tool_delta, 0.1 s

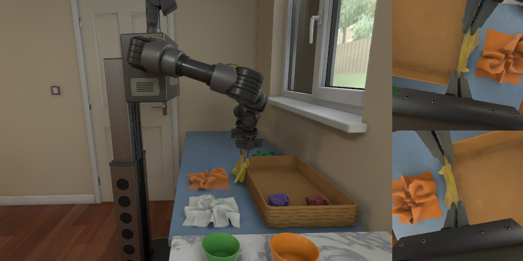R 227 381 1051, 0 98 22, 100 0 0, 4. L 227 381 1155, 0 98 -22, -100 0 0, 4. Base. Camera 1299, 0 22 98, 100 2 0

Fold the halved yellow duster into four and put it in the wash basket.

R496525513500500500502 L498476513500500500496
